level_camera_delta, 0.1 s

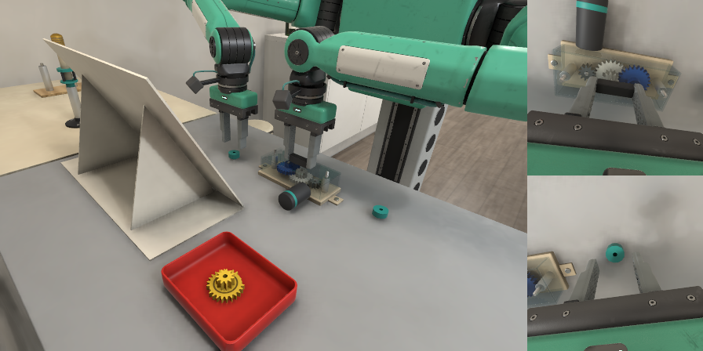R -63 305 681, 0 100 0, -73 0 68, 45. L 83 290 570, 0 100 1, -73 -1 69, 47. Base. Camera 354, 1 51 86, 100 -3 0

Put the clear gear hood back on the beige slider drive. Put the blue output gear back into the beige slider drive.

R500513500500500500497 L500502500499500500516 B500500500
